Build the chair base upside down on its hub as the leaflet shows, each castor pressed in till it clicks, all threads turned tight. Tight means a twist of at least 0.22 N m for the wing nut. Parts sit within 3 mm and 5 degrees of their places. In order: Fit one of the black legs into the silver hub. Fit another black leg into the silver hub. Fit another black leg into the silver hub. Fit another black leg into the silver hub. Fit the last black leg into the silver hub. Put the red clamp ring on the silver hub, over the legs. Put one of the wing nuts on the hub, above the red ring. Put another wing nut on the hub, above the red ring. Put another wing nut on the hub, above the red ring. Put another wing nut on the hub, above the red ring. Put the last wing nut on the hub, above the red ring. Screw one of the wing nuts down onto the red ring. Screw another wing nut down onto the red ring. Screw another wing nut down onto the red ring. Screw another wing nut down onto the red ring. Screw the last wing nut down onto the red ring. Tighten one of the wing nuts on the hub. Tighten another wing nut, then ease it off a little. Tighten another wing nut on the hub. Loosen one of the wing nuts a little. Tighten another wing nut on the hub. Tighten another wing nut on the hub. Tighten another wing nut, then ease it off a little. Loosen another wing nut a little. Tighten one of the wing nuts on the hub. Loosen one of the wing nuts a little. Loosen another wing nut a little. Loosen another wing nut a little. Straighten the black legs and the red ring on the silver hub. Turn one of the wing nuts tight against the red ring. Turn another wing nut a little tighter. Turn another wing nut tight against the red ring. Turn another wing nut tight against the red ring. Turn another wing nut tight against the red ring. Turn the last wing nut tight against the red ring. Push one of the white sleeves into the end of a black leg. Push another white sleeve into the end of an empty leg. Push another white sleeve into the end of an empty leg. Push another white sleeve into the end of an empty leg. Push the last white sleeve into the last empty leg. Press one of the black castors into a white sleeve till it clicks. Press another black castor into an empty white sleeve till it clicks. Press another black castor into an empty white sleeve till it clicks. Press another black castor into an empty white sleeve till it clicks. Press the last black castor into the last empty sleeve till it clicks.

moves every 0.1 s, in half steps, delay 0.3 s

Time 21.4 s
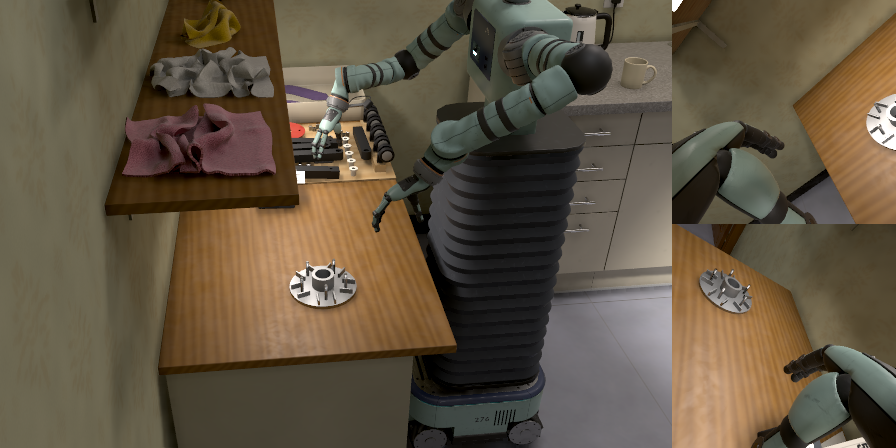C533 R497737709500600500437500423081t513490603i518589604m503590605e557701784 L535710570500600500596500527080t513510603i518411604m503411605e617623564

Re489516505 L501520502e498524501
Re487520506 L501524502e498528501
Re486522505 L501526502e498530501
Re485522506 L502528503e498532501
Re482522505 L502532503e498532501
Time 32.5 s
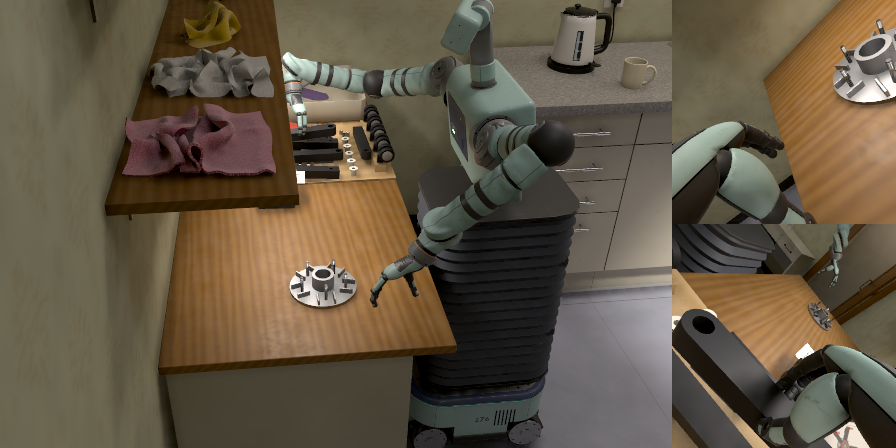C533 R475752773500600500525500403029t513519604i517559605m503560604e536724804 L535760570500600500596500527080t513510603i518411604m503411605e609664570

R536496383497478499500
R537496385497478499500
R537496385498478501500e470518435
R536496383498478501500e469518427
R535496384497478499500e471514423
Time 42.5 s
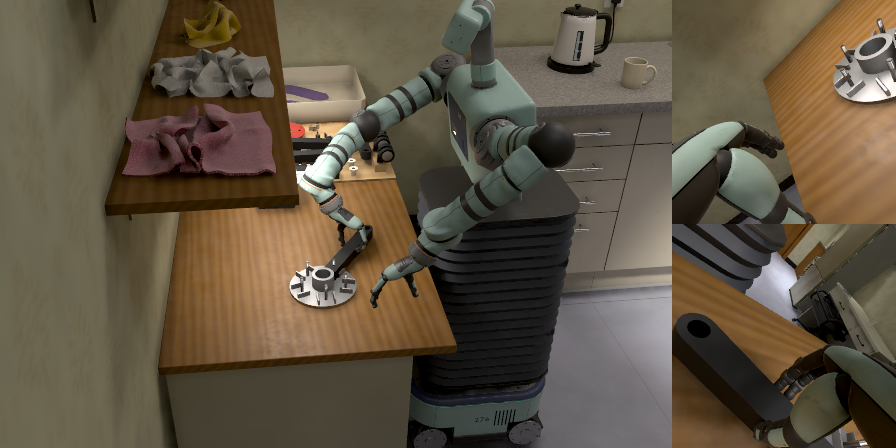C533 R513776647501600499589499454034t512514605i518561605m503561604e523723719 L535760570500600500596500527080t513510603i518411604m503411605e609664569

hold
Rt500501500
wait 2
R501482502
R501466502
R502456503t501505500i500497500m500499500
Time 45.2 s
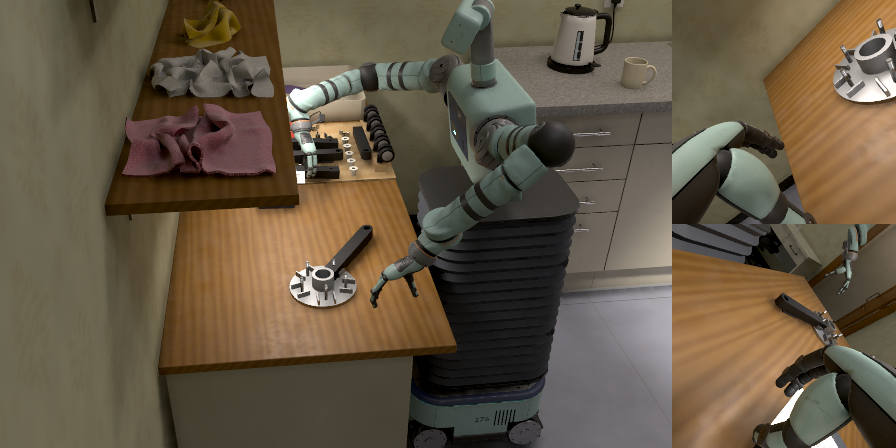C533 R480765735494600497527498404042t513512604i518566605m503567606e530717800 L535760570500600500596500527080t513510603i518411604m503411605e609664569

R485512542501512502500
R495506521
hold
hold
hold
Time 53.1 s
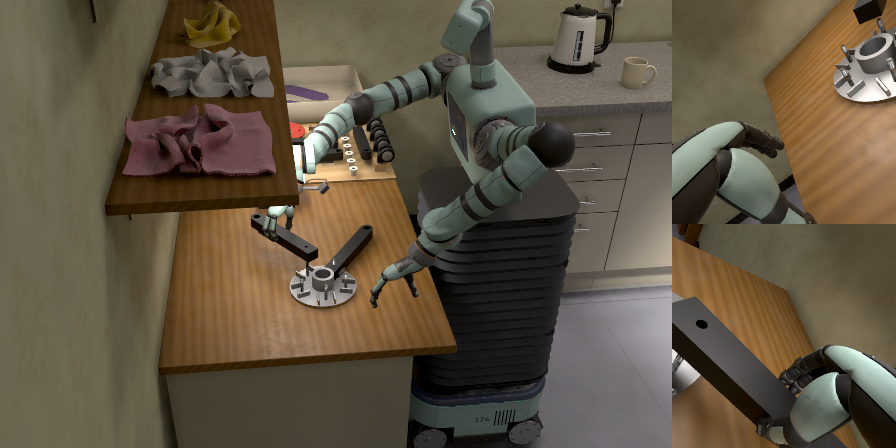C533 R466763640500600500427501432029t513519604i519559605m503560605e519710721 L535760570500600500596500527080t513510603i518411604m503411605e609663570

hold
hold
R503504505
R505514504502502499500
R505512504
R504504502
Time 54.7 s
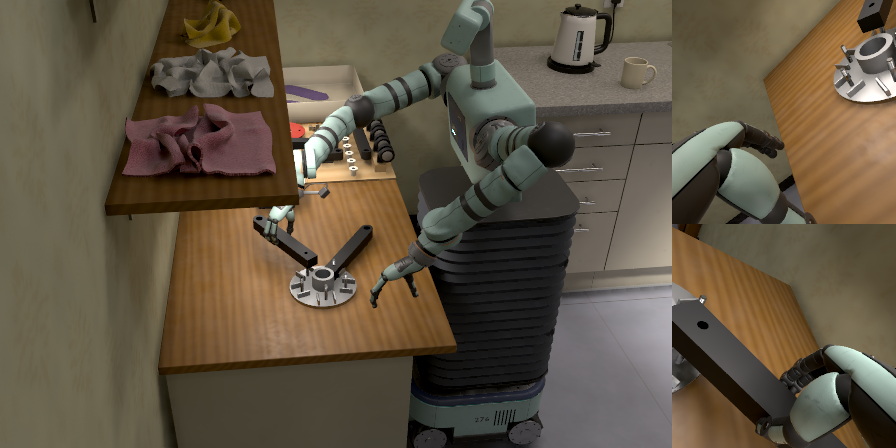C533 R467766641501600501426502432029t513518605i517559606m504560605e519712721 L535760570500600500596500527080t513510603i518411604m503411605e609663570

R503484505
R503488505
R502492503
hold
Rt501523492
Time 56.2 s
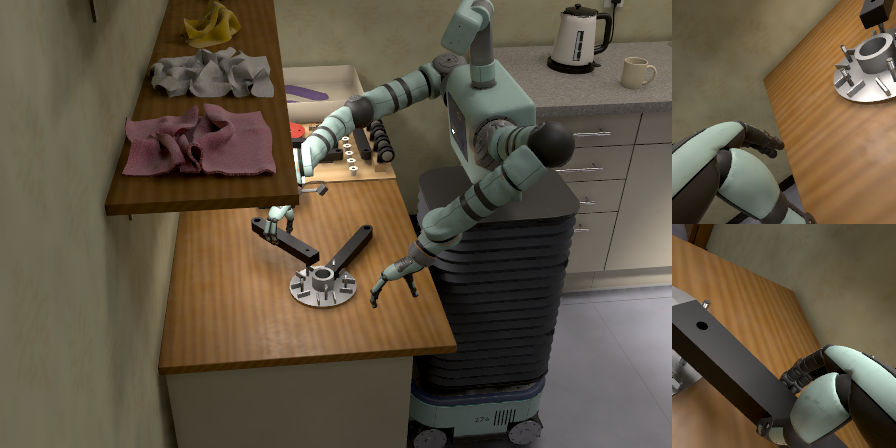C533 R467766641504600498429501429029t513519604i517559606m504560605e519713722 L535760570500600500596500527080t513510603i518411604m503411605e609663570

R504494502498502501500
hold
hold
R504498502
R502500503497502499500
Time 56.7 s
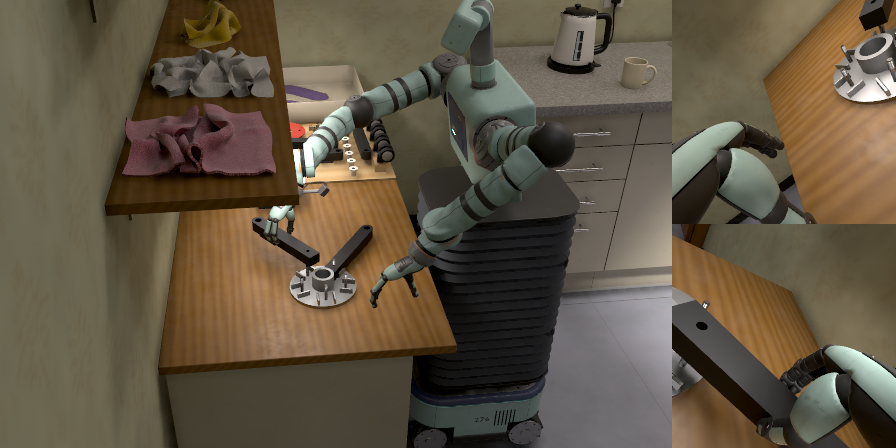C533 R467766641503600498428500430029t513519604i517559606m504560605e518713722 L535760570500600500596500527080t513510603i518411604m503411605e609663570

R502500503
R502498503
R504498502
hold
R505496504
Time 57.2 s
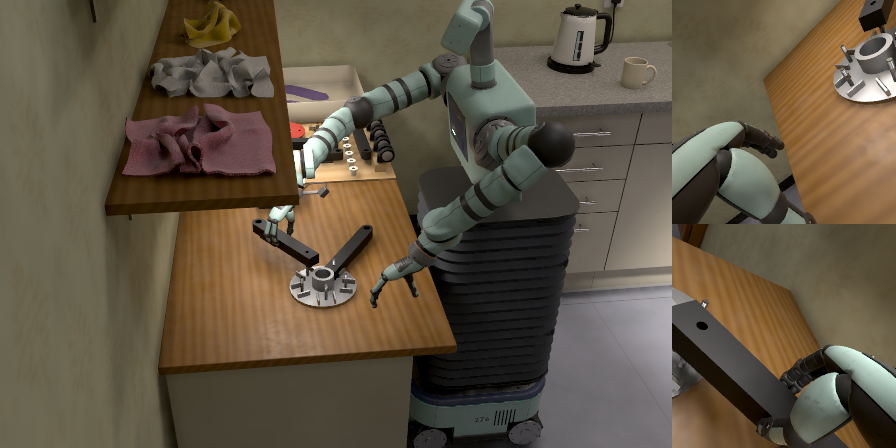C533 R467767640503600496428500431029t513519604i517559606m504560605e519713723 L535760570500600500596500527080t513510603i518411604m503411605e609664570

hold
R502496506
R501496504
R501500502
R503502501
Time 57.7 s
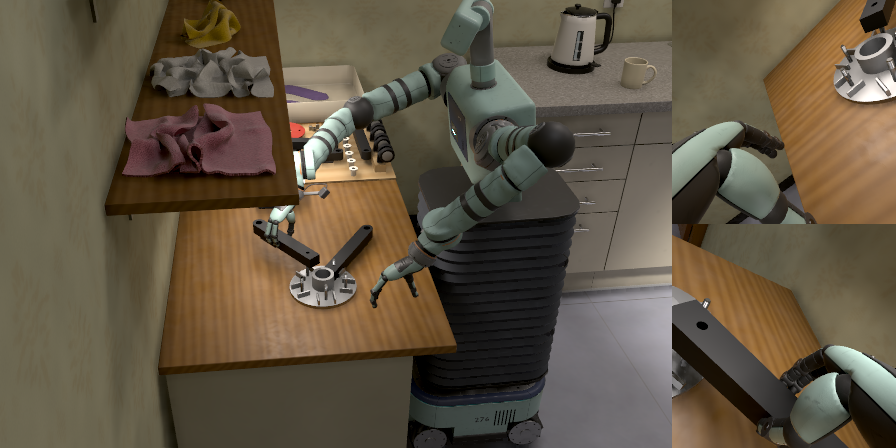C533 R467768641503600496428500431029t513519604i517559606m504560605e519714723 L535760570500600500596500527080t513510603i518411604m503411605e609663570

R504504502
R505508504
R505508504
R502506503t501523493i500484495m500492497
R502502503
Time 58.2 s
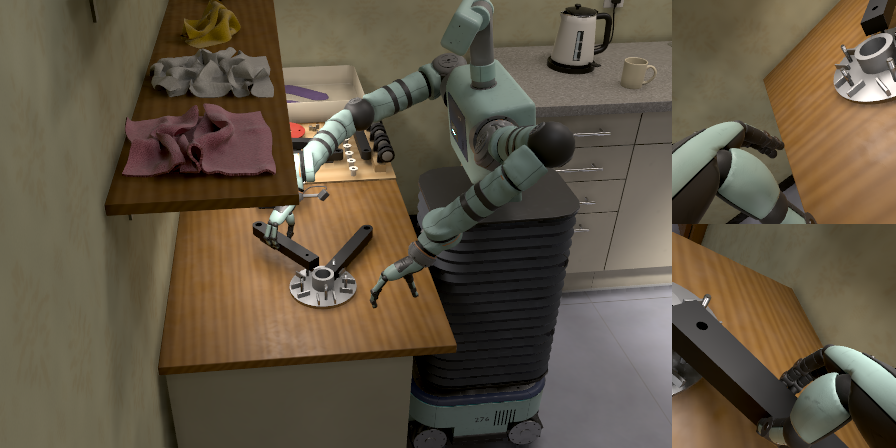C533 R467770641503600496428500431029t513519604i517559606m504560605e519715722 L535760570500600500596500527080t513510603i518411604m503411605e609663570

hold
R504494502
hold
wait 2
R504490502502500503500
R503486501505500504500e502486489
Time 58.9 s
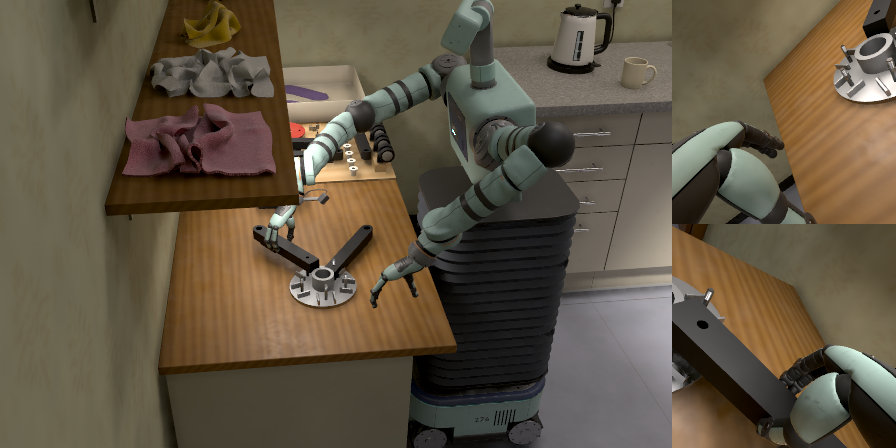C533 R467772641503600496428500431029t513518604i518559606m504560605e520716722 L535760570500600500596500527080t513510603i518411604m503411605e609663570

R502488503e502486489
R502490503501500502500
hold
hold
R502496503
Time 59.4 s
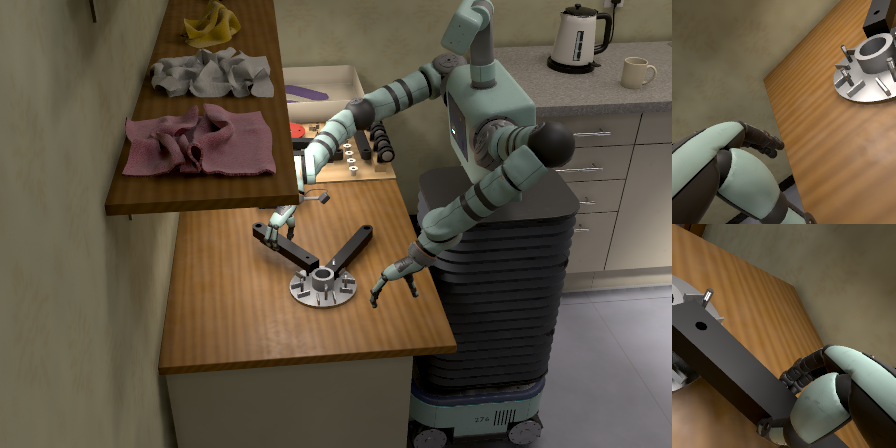C533 R467771640501600499428500431029t512518604i518559606m504560605e520714721 L535760570500600500596500527080t513510603i518411604m503411605e609663570

R501496502
hold
R504496502
hold
R507496503
R506496505
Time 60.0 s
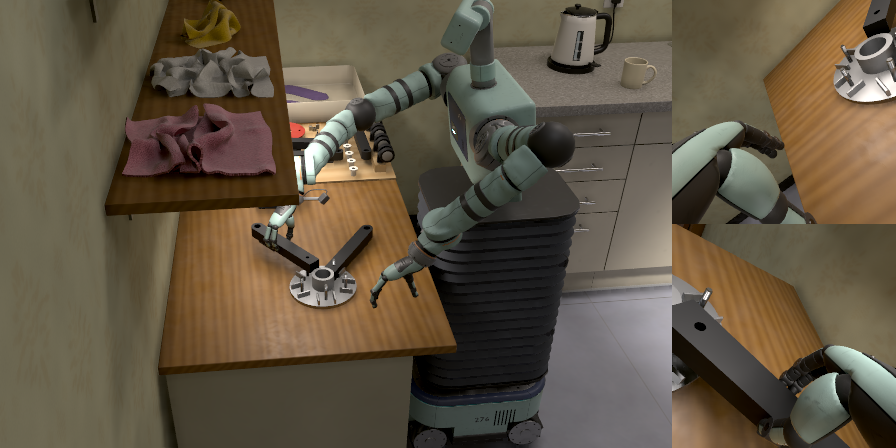C533 R466771640501600499428500431029t512518604i518559606m504560605e520714720 L535760570500600500596500527080t513510603i518411604m503411605e609664569

hold
R503496505
hold
R503496505
hold
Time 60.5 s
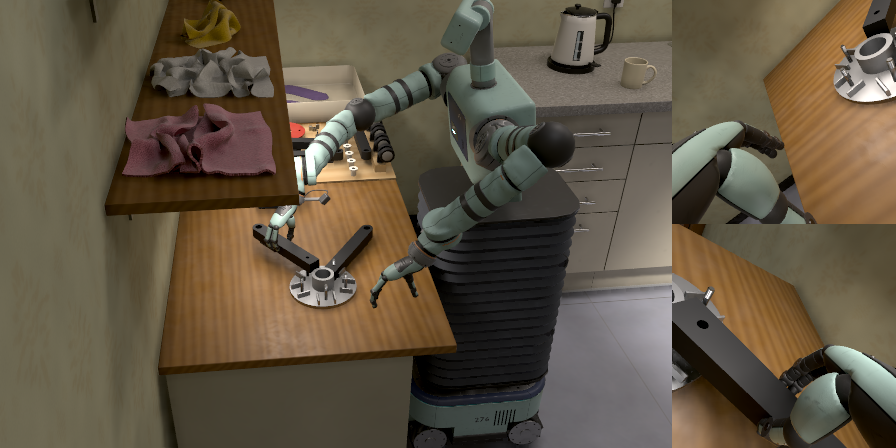C533 R467771640501600499427500431029t512518604i518559606m504560605e520714721 L535760570500600500596500527080t513510603i518411604m503411605e609664569

R502496503500498500500
R503498501
hold
hold
hold
R502490503502500503500
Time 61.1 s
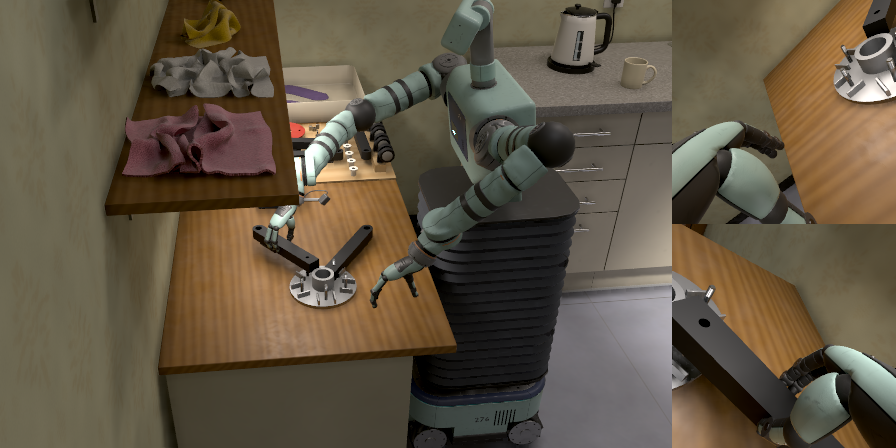C533 R467772640501600499428500431029t512518604i518559606m504560605e520714720 L535760570500600500596500527080t513510603i518411604m503411605e609663569

R504486502506502505500
R504486502t502523493
R504490502501500502500
R503492505
R502494506
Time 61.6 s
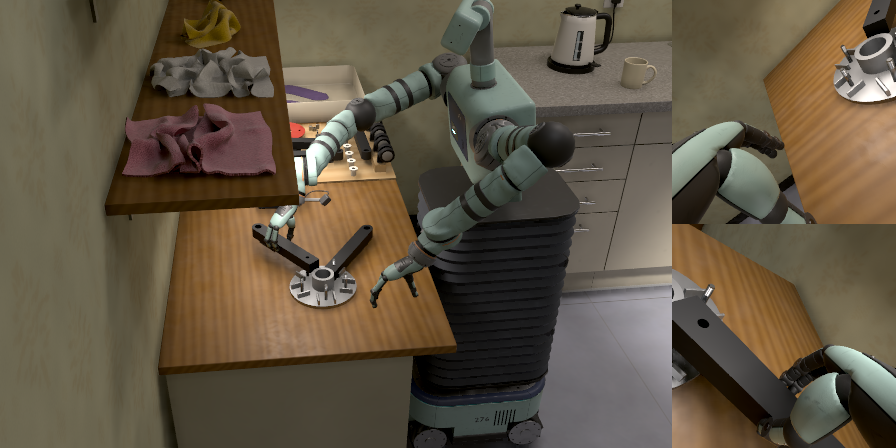C533 R467771640499600502427500431029t512518604i518559605m504560605e520714720 L535760570500600500596500527080t513510603i518411604m503411605e609664569

R501496504
R501498502
hold
R503496501
R506496501
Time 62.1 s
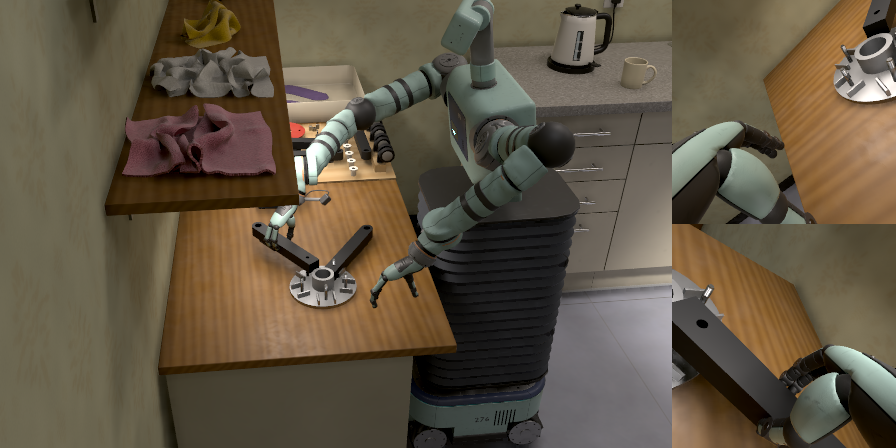C533 R467771640498600502427500431029t513518604i518559605m504560605e520713720 L535760570500600500596500527080t513510603i518411604m503411605e609664569

R507496503
R506496505
R506496505
hold
R503496505
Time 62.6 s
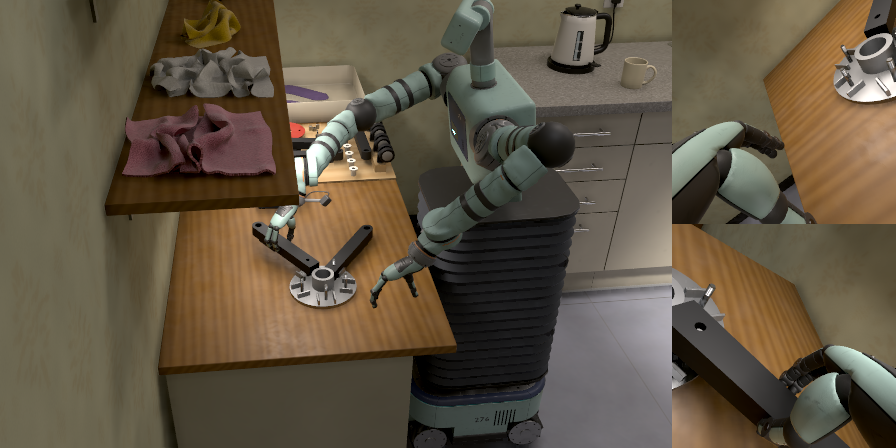C533 R467771640498600502427500431029t512518604i518559605m504560605e520714719 L535760570500600500596500527080t513510603i518411604m503411605e609664569

R502496506
R501496504
R501496502
R503498501
hold
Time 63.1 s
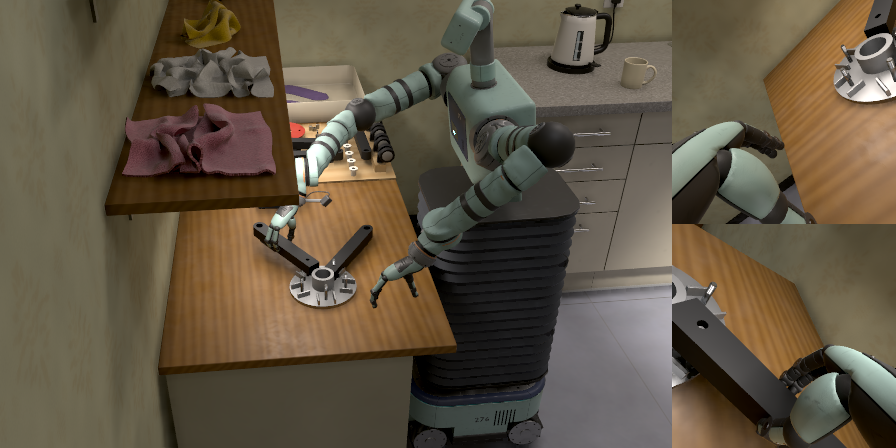C533 R467772641498600502427500431029t513518604i518559605m504560605e520714720 L535760570500600500596500527080t513510603i518411604m503411605e609664569

hold
hold
R502508503496500498500
R501520504495500496500
R503518505495500496500
R503512505495502496500
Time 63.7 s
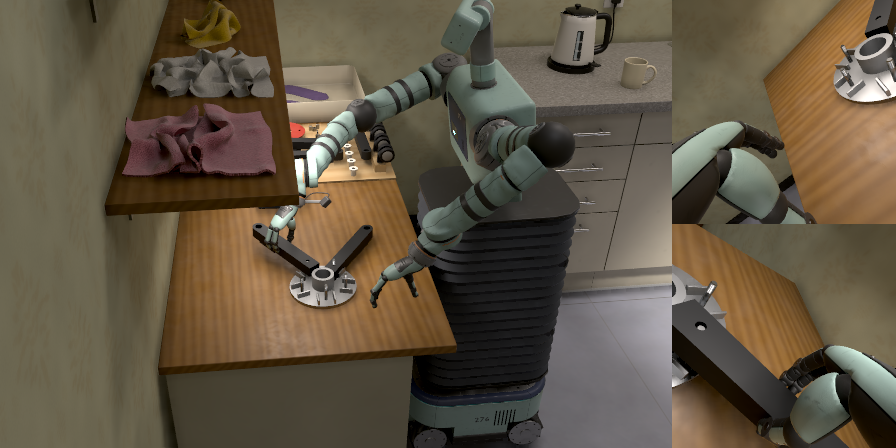C533 R467772640498600502427500431029t513518604i518559605m504560605e520714719 L535760570500600500596500527080t513510603i518411604m503411605e609664569

R502508503496502498500
R502504503497500499500
hold
hold
hold
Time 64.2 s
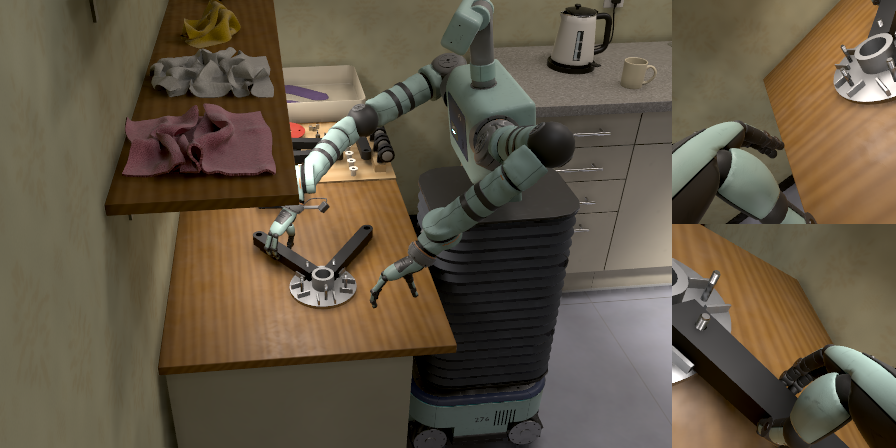C533 R467778640502600498427500432029t513518604i518559605m504560605e522718719 L535760570500600500596500527080t513510603i518411604m503411605e609664569

R505496504t501512498i500492498m500496499
Rt499500500i500499500m500499500
R502496503t500499500i500501500m500501500
Rt500499500i500502500m500502500
Rt500499500i500502500m500503500
Rt500498500i500503500m500503500
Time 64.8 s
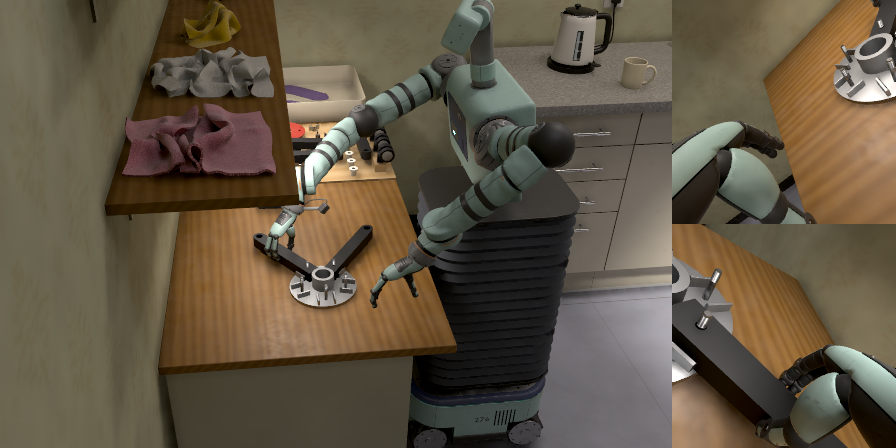C533 R467779640502600497427499432030t512517604i518559606m504560605e522718719 L535760570500600500596500527080t513510603i518411604m503411605e609664569

Rt500494500i500507500m500506500
Rt500495500i500506500m500504500
Rt500497500m500503500
hold
hold
hold
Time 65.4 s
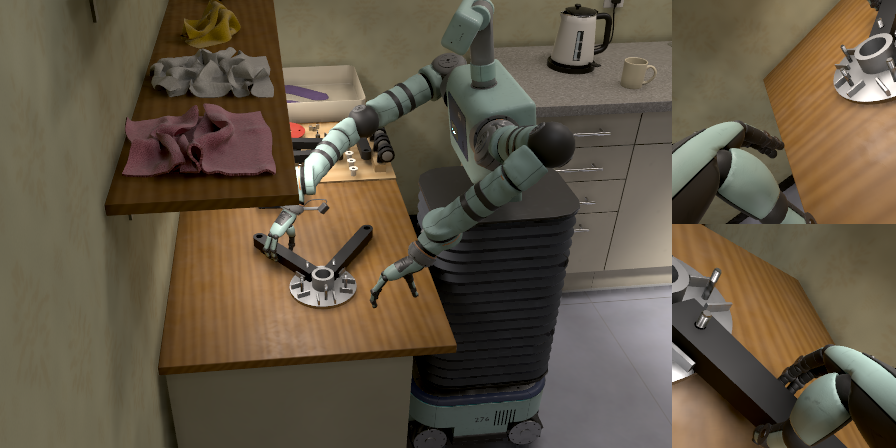C533 R466779640502600497427499432043t512511605i518567606m504567605e522718718 L535760570500600500596500527080t513510603i518411604m503411605e609664569

R504482502t500501500
R504466502
R502448503t501506500i500497500m500499500
R502436506t500501500i500498500
R507436517499496498500
R507440534499494498500e472470548
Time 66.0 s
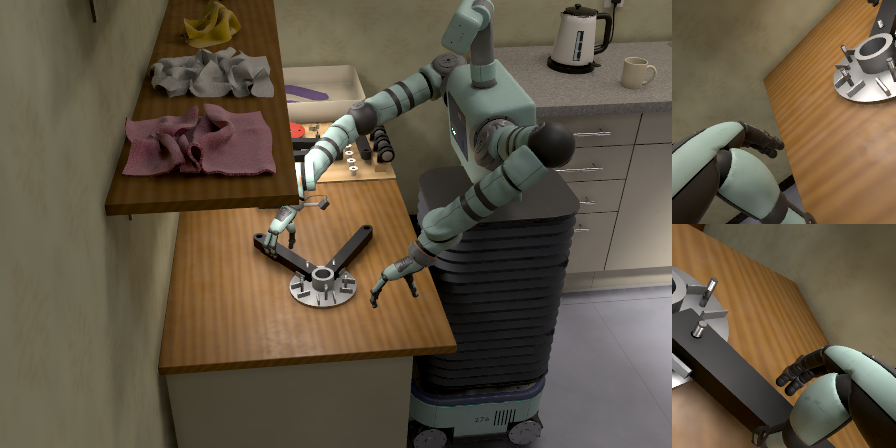C533 R467774640502600497427499432044t512511604i518568606m504568605e521717720 L535760570500600500596500527080t513510603i518411604m503411605e609664569

R507448563500488500500
R509454591502482499500
R511468609502480499500
R513484617502478499500
R514494619502478499500
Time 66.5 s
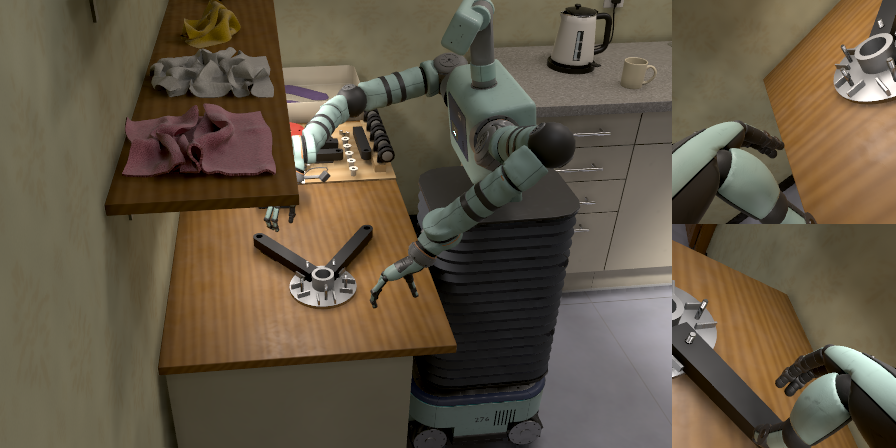C533 R468759650501600497432499427042t512512604i518566606m504567605e514709734 L535760570500600500596500527080t513510603i518411604m503411605e609664569

R512498620501478497500
R512498620501476497500
R513498622502476499500
R513498622502478499500
R512498620502478499500
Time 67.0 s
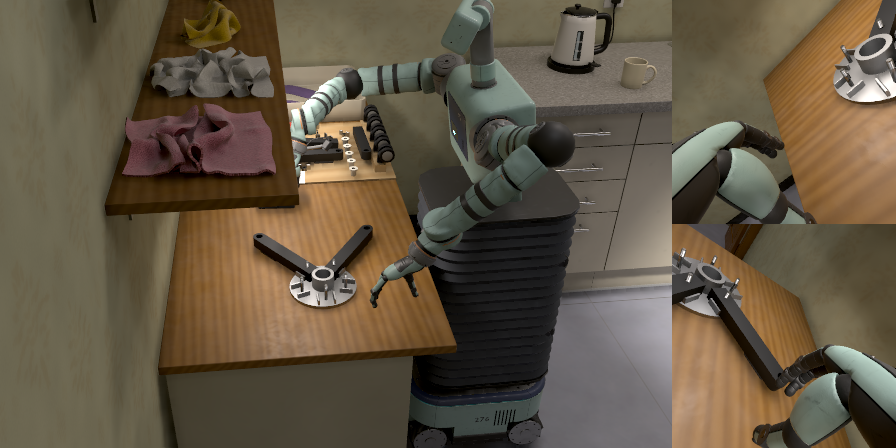C533 R471756682501600498448499414042t512512604i518566606m504567605e513709767 L535760570500600500596500527080t513510603i518411604m503411605e609664569

R512498620502478499500
R512498620501476497500
R510500621502476499500
R510500621500478500500
R512498620500478500500e545488552
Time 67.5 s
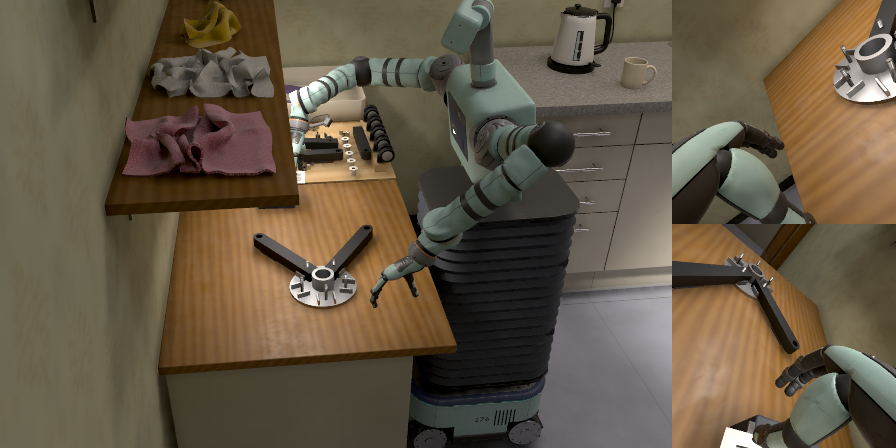C533 R474755715501600499468500405042t512512604i518566606m504567605e523709793 L535760570500600500596500527080t513510603i518411604m503411605e609664569

R512498620502478499500e541486542
R512498620502478499500e535492534
R512500620500478500500e532490529
R511508619500478500500
R510514614500478500500
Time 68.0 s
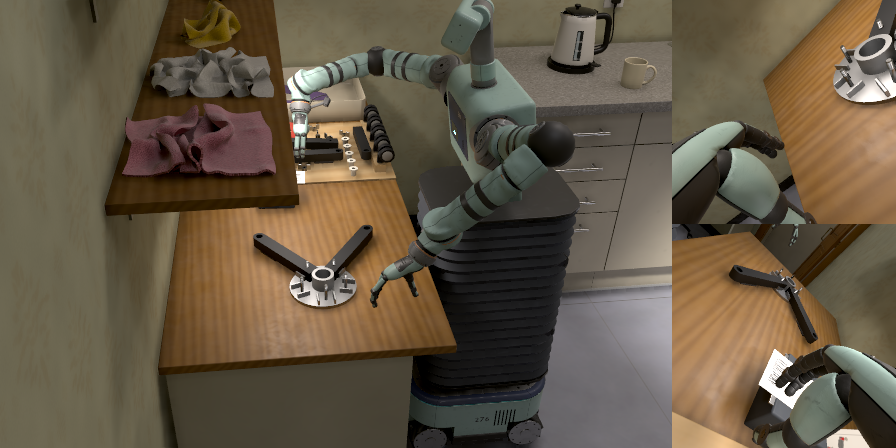C533 R477755748500600500489500401042t512512604i518566606m504567605e537707809 L535760570500600500596500527080t513510603i518411604m503411605e609664569

R511526597502482499500
R509536574502486499500
R504540545
R502536521501496502500
R503520508
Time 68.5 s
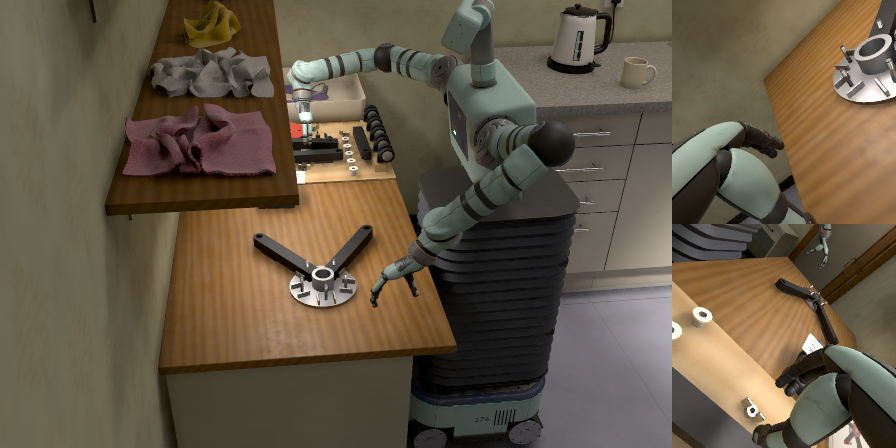C533 R479760777500600499508499400042t512512604i518566606m504567605e544706816 L535760570500600500596500527080t513510603i518411604m503411605e609664569

hold
hold
hold
hold
R502498499
R501498497
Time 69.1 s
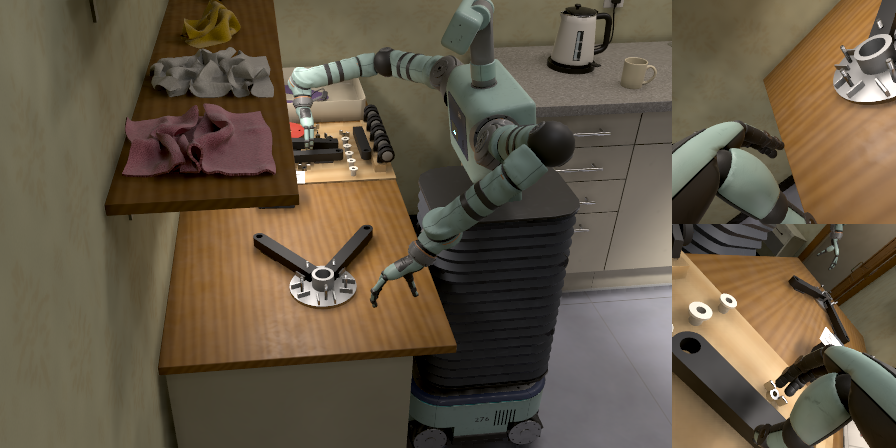C533 R480767782500600500511500401042t512512604i518566606m504567605e545710815 L535760570500600500596500527080t513510603i518411604m503411605e609664569

hold
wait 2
R503508501
R504522499
R504526499
R503524501
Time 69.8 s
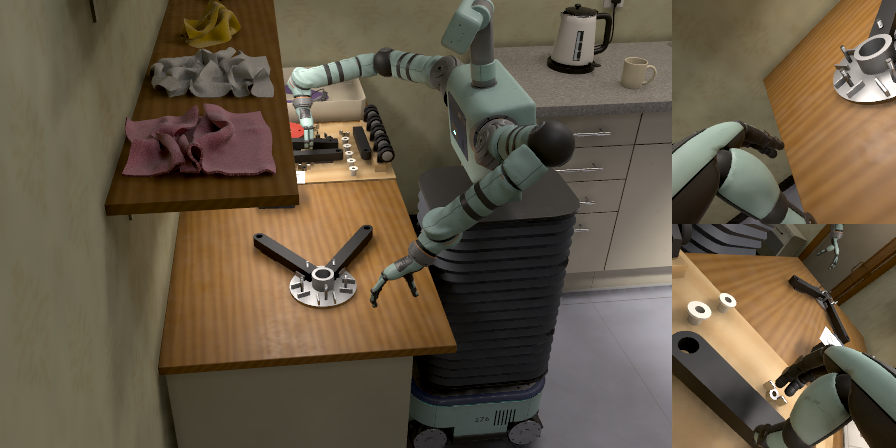C533 R480767781500600500511500401042t512512604i518566606m504567605e545710815 L535760570500600500596500527080t513510603i518411604m503411605e609664569

R503522501
R503520501
R503516501
R503510501
hold
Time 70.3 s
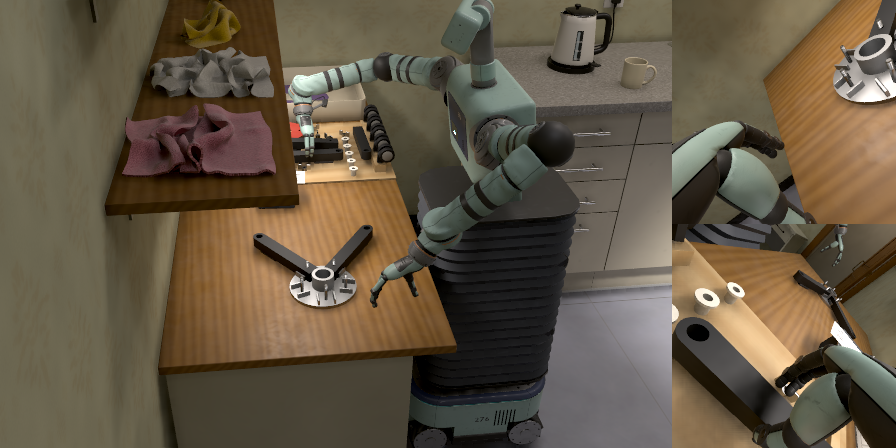C533 R480774781500600500511500401042t512512604i518566606m504567605e544714814 L535760570500600500596500527080t513510603i518411604m503411605e609664569

R502500499
Rt500503500i500496500m500498500
Rt500505500i500494500m500495500
Ri500494500
Rt500504500i500494500m500495500
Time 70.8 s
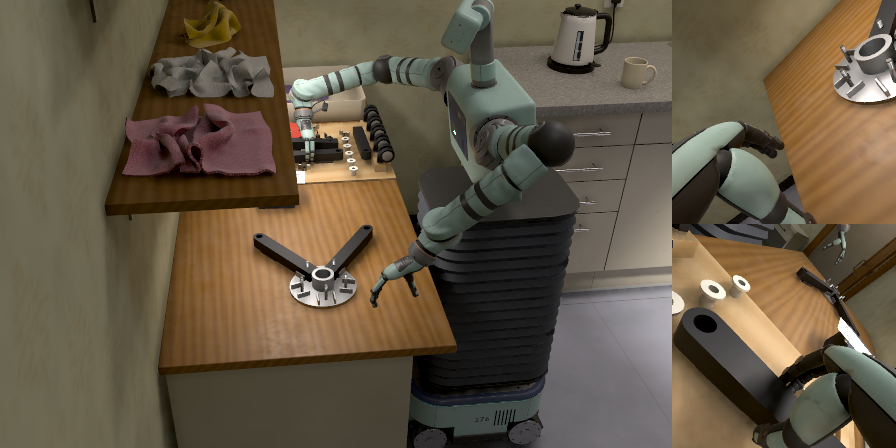C533 R480777782500600500511500401042t512512604i518566606m504567605e544716814 L535760570500600500596500527080t513510603i518411604m503411605e609664569

Rt500504500i500499499m500496500
R501496502t500499500m500495500
Rt501508498i499492498m500498499
Rt501517496i499486497m500496498
Rt502524493i499483496m500494498
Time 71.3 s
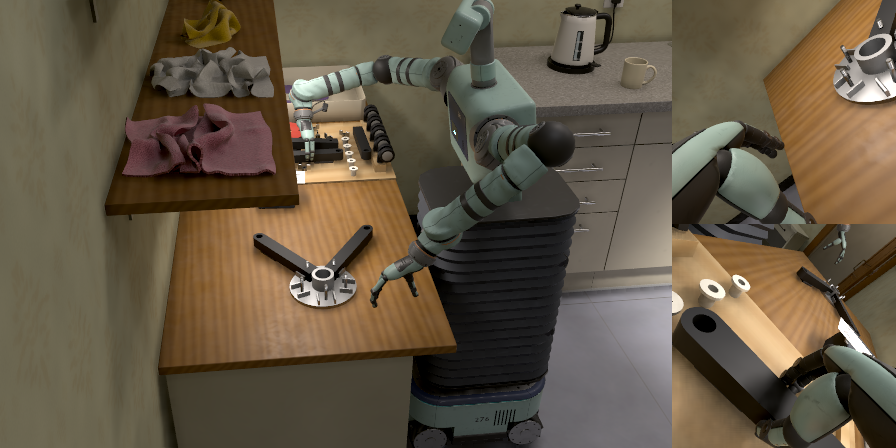C533 R480777781500600500511500401032t512517605i518561605m504561605e544716814 L535760570500600500596500527080t513510603i518411604m503411605e609664569

R503494501
R502490499m500494498
R502484499
R503476501m500493498
R503456501
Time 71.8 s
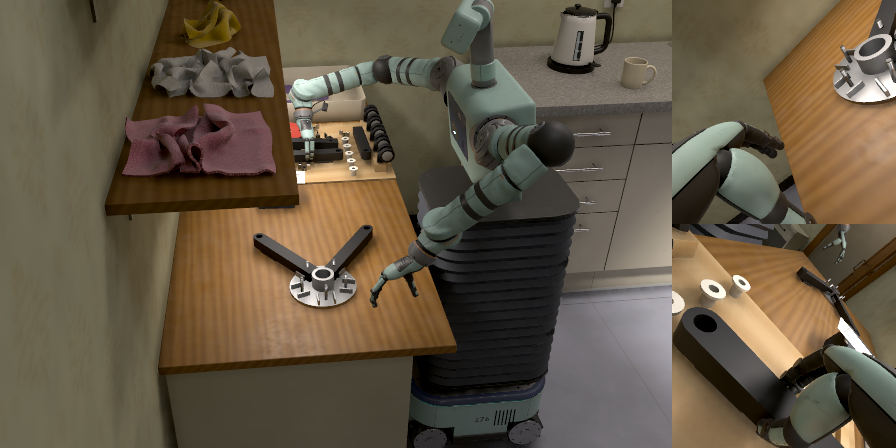C533 R480777782500600500511500401029t512518604i518559605m503560605e544715814 L535760570500600500596500527080t513510603i518411604m503411605e609664569

R502432499
R502416499e501456509
R502410499e500454507
R503424501e501464504
R503444501e498476501
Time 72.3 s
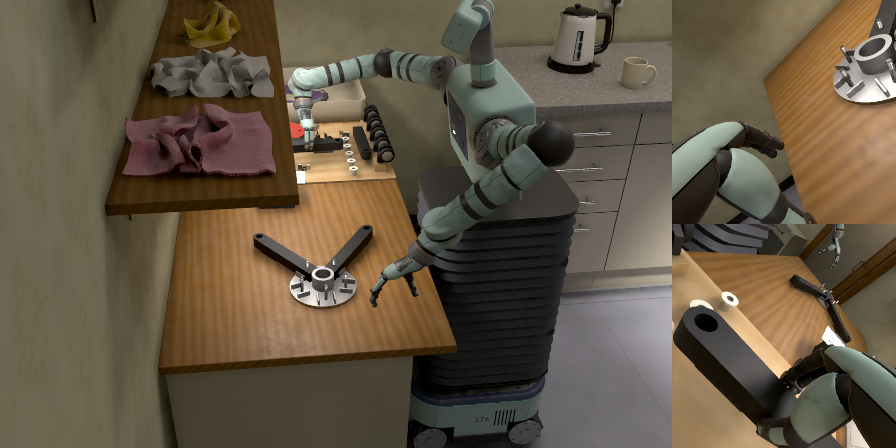C533 R480765782499600500511500401029t512518604i518559605m503560605e545711815 L535760570500600500596500527080t513510603i518411604m503411605e609664569

R502470499e496490498
R502488499
hold
hold
B500501500
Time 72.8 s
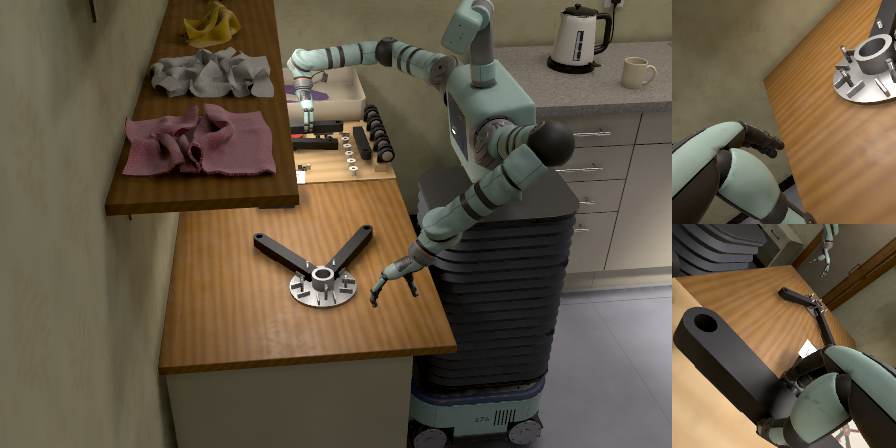C533 R480751781500600500511500401029t512518604i518559605m503560605e546702817 L535760570500600500596500527080t513510603i518411604m503411605e609664570

B500507500
B500518500
B500530500
B500541500
B499550500
B499557500
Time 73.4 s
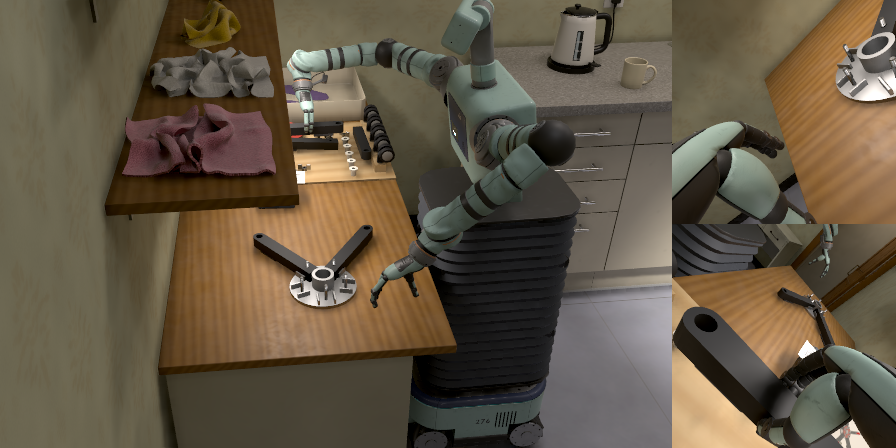C533 R480752779500600499511499401029t512518604i518559605m503560605e546702813 L535759568500600499596500527080t513510603i518411604m503411605e610664566

B499561500
B499562500
B500560500
B500555500
B499549500
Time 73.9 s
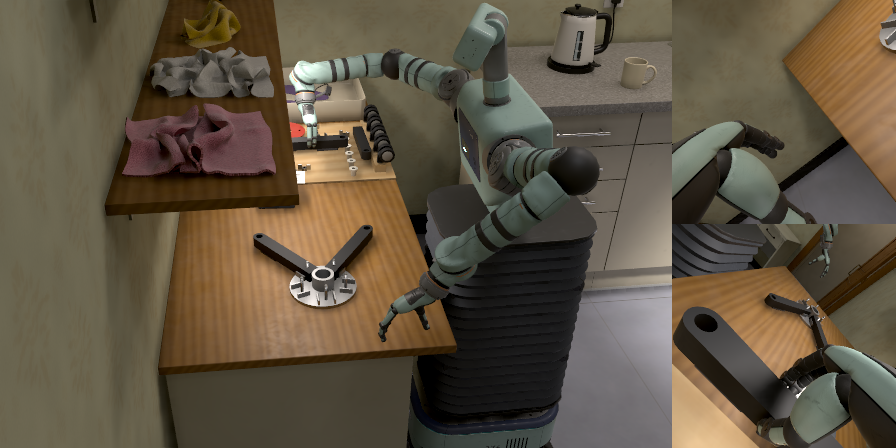C533 R484751749500600500511500401029t512518604i518559605m503560605e549702785 L539760538500600500596500527080t513510603i518411604m503411605e613664537

B499540500
Rt501522493 B500528500
B500515500
hold
hold
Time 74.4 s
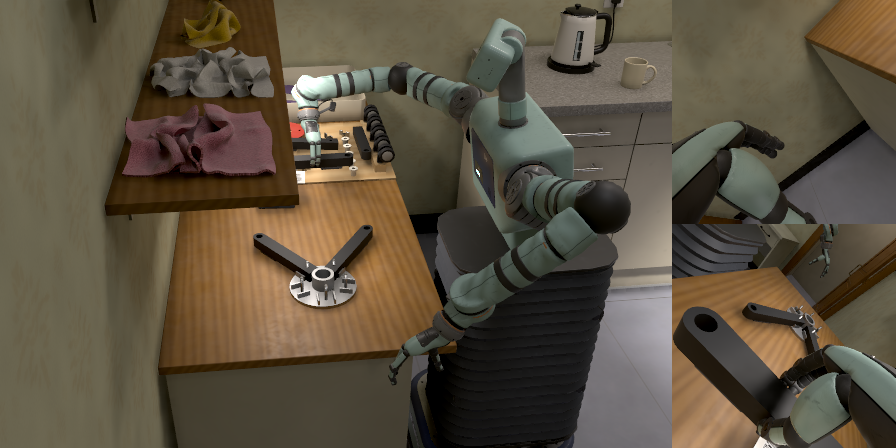C533 R487751720500600500511500401029t512518604i518559605m503560605e553702756 L542761509500600501596500527080t513510603i518411604m503411605e616664509

hold
hold
hold
hold
hold
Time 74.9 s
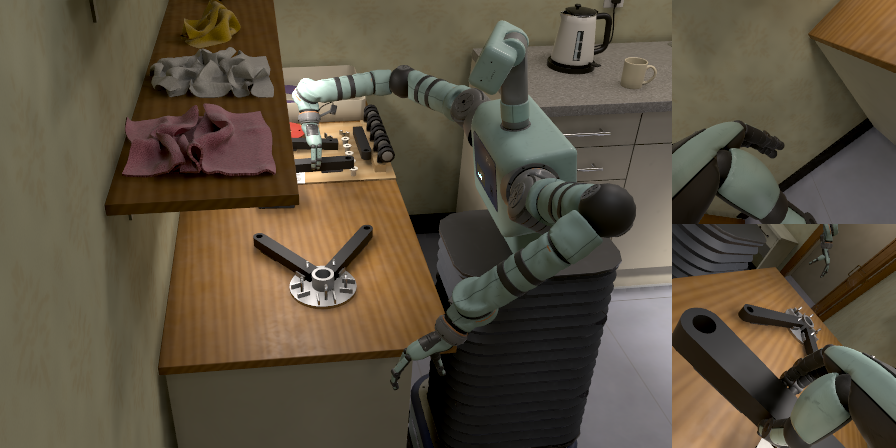C533 R487752718500600500511500401029t511518604i518559605m503560605e553702752 L543760506500600500596500527080t513510603i518411604m503411605e617664505

hold
R505498475500508500500
R508498444500518500500
R510498416500526500500
R511500396500532500500
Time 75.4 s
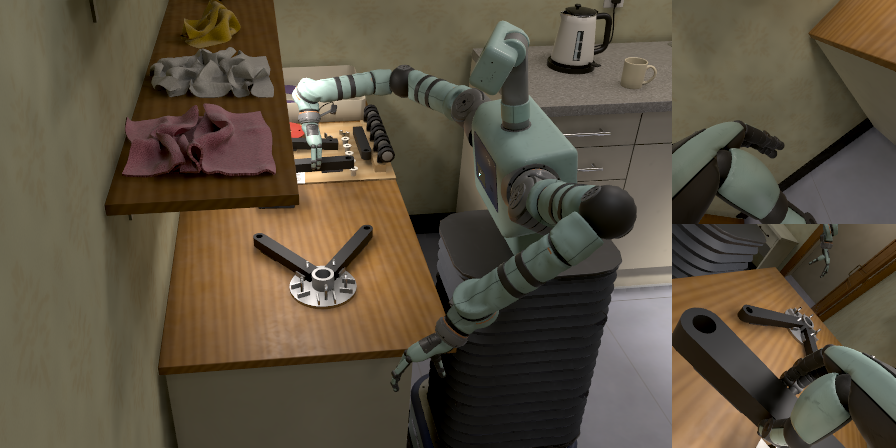C533 R487751717500600500511500401029t511518604i518559605m503560605e553702752 L543760506500600500596500527080t513510603i518411604m503411605e617664505

R513502384498536501500
R514502379498536501500
R513502377498538501500
R512502376497538502500
R513500374497538502500
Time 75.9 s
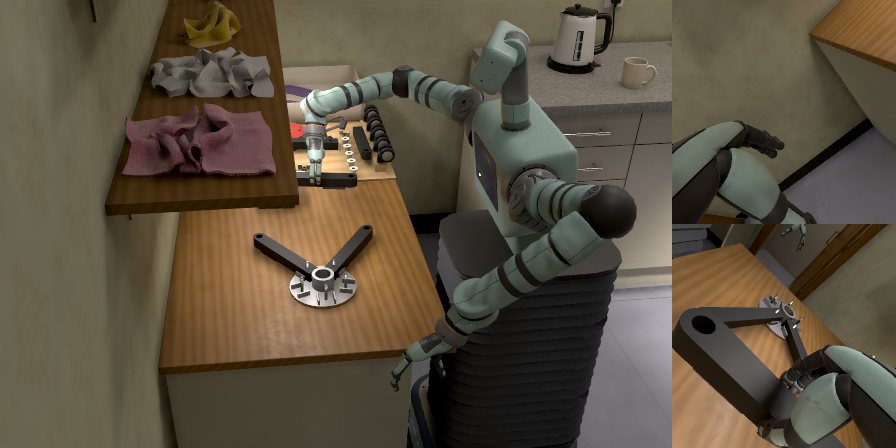C533 R489753693500600501485501401029t511518604i518559605m503560605e553703752 L543760506500600500596500527080t513510603i518411604m503411605e617664505

R513500374497538499500
R513502374497538499500
R513502374498538501500t504522494m500492497
R513500374498540501500
R513500374497540502500
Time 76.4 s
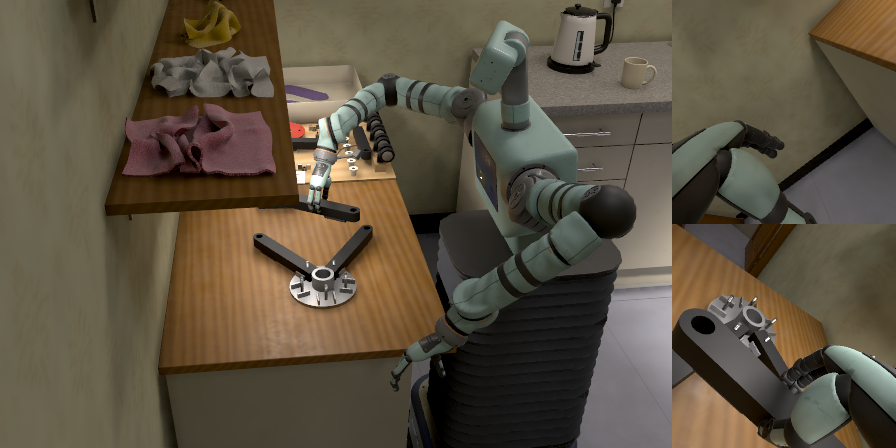C533 R492755659501600500451501413029t511518604i518559605m503560605e540706742 L543760506500600500596500527080t513510603i518411604m503411605e617664505

R513500374498538504500
R513500377499538503500
R513502377499538503500
R513502377498538501500
R513502377498540501500
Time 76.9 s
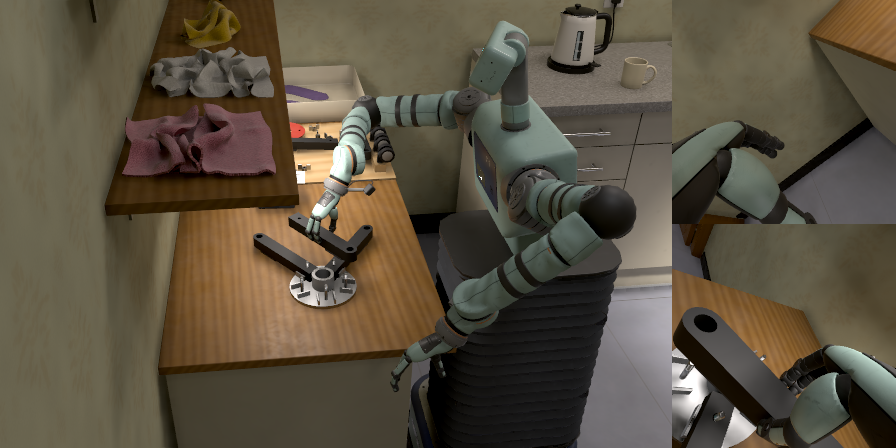C533 R495757624501600499423500436029t512518604i517559605m503559605e524712714 L543760506500600500596500527080t513510603i518411604m503411605e617664505

R514504379499538503500
R513506392498534504500
R511508410498530504500
R509510436499520503500
R507510461499512503500
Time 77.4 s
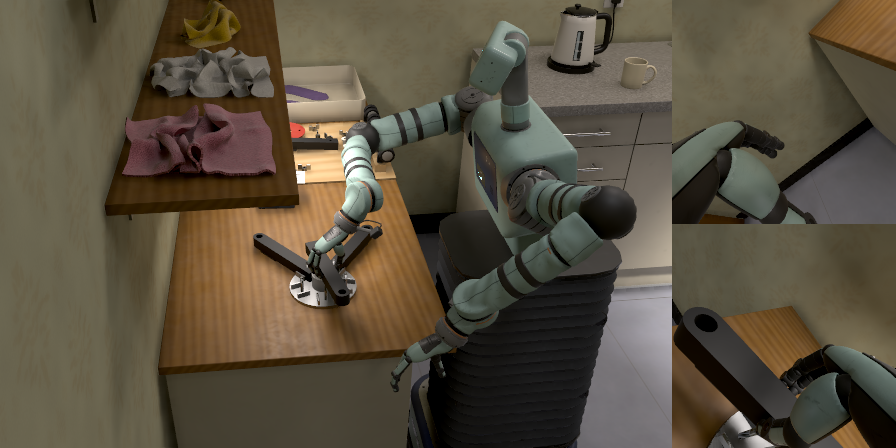C533 R497759590501600499405501468029t513518604i517559605m503559605e521713673 L543760505500600500596500527080t513510603i518411604m503411605e617664505

R505504482497508502500t501523493m501493497
hold
hold
hold
hold
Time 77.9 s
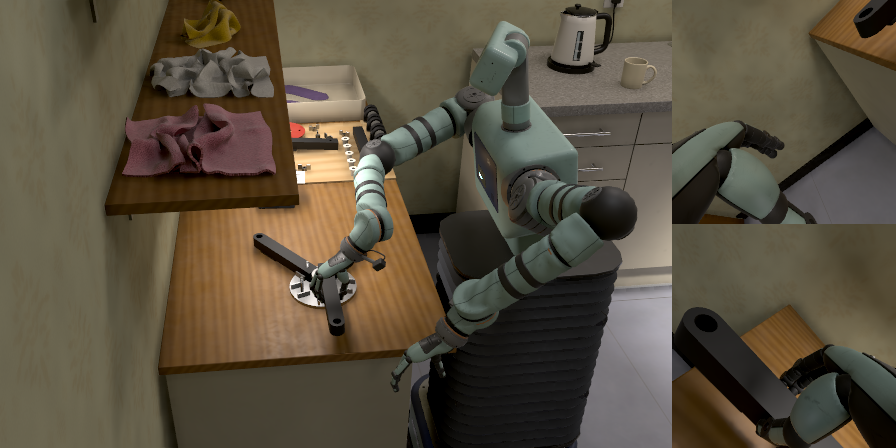C533 R499763574500600499401499486029t513518604i517559605m503559605e529714653 L543760505500600500596500527080t513510603i518411604m503411605e617664505

hold
hold
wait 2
R502504503
R504512502497502499500
R504510502
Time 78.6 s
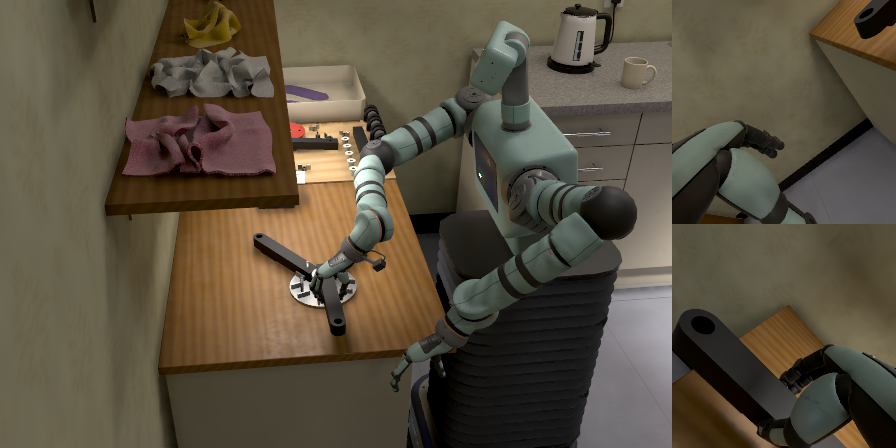C533 R499763573499600498401499486029t512518604i518559605m504560605e529714653 L543760506500600500596500527080t513510603i518411604m503411605e617664505

R502504503
hold
hold
hold
R503496501
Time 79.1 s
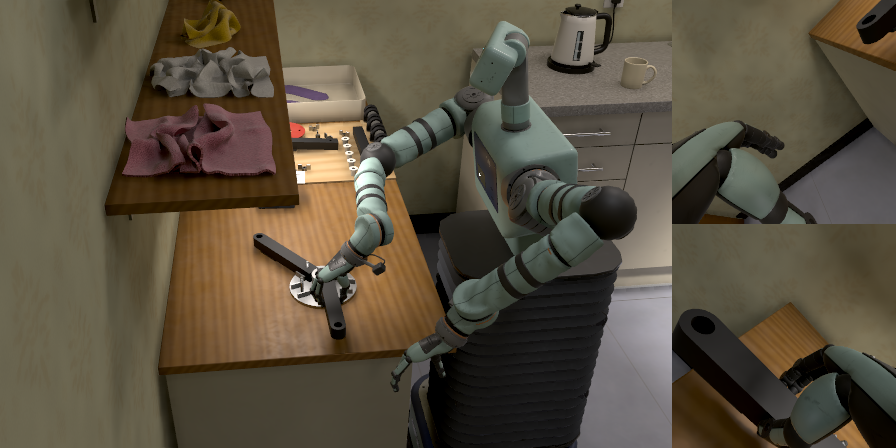C533 R499766574500600497401499487029t512518604i518559605m504560605e529716653 L543760506500600500596500527080t513510603i518411604m503411605e617664505

hold
hold
hold
R502496503500502500500
R502498503
